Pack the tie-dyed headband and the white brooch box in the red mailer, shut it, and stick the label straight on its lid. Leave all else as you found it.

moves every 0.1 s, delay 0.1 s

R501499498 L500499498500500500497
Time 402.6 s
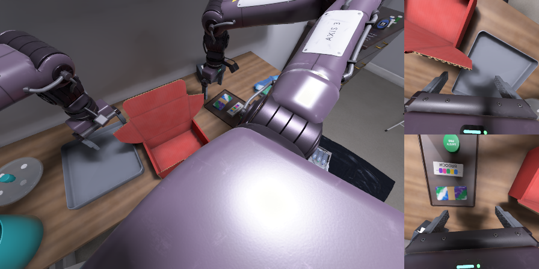C558 R514615380500600500439500421110e572523339 L420610316500600500440500420110e413527243 E447559

L493496494502502500500e497494494
L482492488504506501488e488487480
L469486478509513501500e475484461
L459482468514521502490e465486439
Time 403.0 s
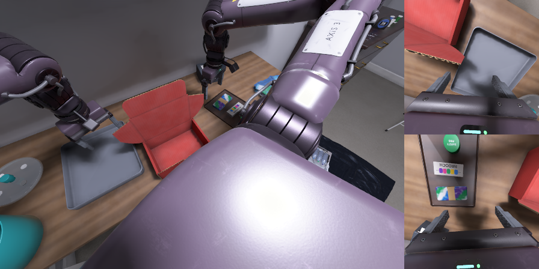C559 R514615379500600500439500421110e572523338 L415608313499600504434503425098e410524238 E447559

L456480462518529505500e465491423
L462480461521536507491e473496415
L472483463521540510500
L481487466521541514491
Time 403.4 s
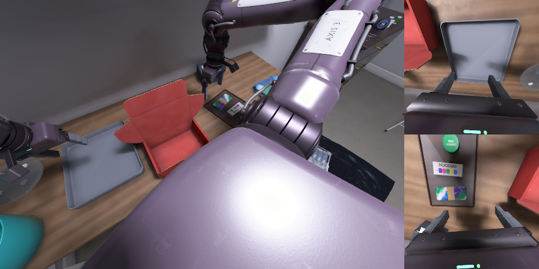C558 R515615380500600500439500421110e573523339 L398600298500594533407512466079e396519206 E447559

L489490468519541517500
L493494468518540519492
L496496468516539521500e510519443
L499498468514539524492e514517450
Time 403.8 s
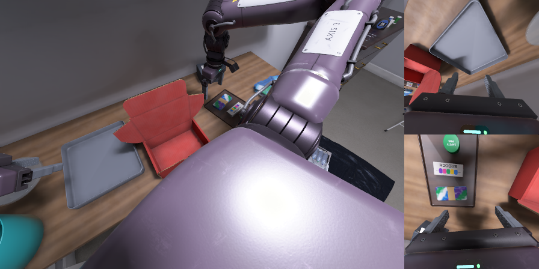C558 R515615380500600500439500421110e573523339 L393596284505582557405487527062e395526173 E447559

L501500469513539526500
L502502469512538528492
L502503469510537529500
L501505469508537530492
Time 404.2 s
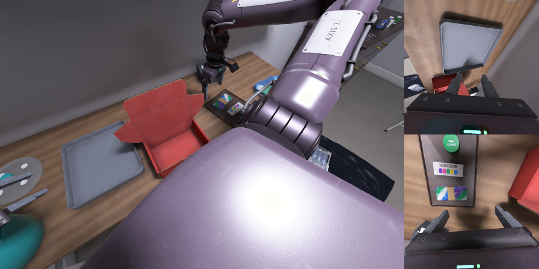C558 R515615380500600500439500421110e573523339 L393597271511573568447446566046e402535152 E447559

L501506470506538530500e513520479
L501508470504538530495
L500509471503537530500
L498508472502538530500
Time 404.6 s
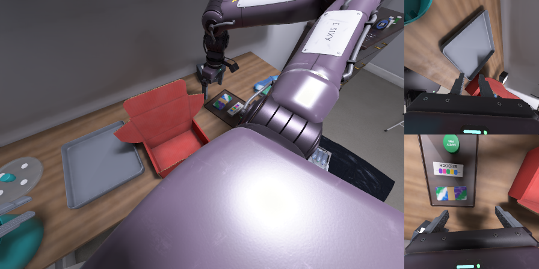C558 R515615380500600500439500421110e572523340 L393600258516573566517432571033e408544142 E447559

L497508474500539529500
L496509476498539528500
L495510479496540527500
L494510482495541525500
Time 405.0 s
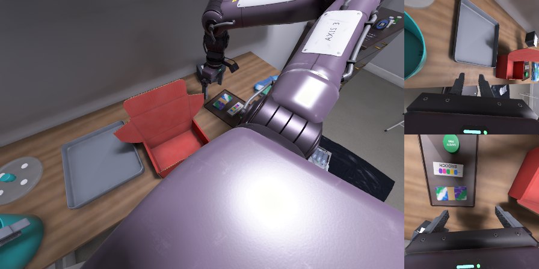C558 R514615380500600500439500421110e572523340 L391604247519581555578453542033e410546140 E447559

L493510486494542523500e485479521
L492510491492543522500e482474526
L490509497491543521500
L491509504490543518500
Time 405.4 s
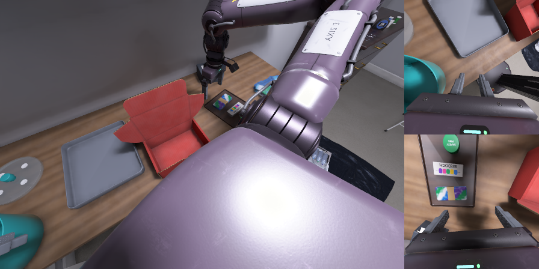C558 R515615380500600500439500421110e572523340 L388608242518592534598487485033e404538148 E447559

L492506508491537515500
L495504509493526510500
L498502506496514506500
L500500502498505502500
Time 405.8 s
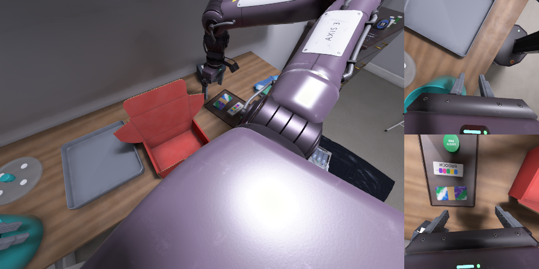C558 R515615380500600500439500421110e573523339 L385611246511598515581500441033e398528164 E447559

L500499499
hold
hold
hold
hold
